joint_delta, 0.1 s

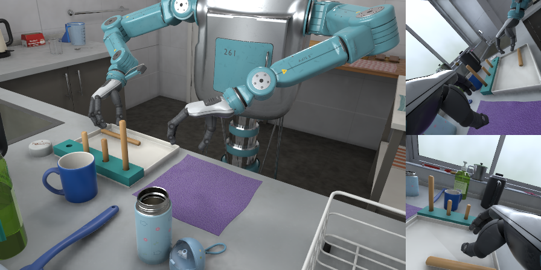R joints 21 72 -39 125 15 -45 99, 484 -294 74, 31 40 -86, 91 -38 16, 34, tips 16 23 125, 21 71 125, 4 71 125. L joints 102 27 -118 93 59 -9 38, 558 -3 115, 17 -29 -94, -51 79 -34, 60, tips 15 -9 125, 21 -85 125, 4 -84 125. Torso joints 299. Base. Camera 1188 282 479, -83 -33 -45, -38 92 4

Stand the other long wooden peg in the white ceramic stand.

R601465437530591339322501t500500500m500500500 L500500499500501501500499t500500500i500500499m500501500 B500500500
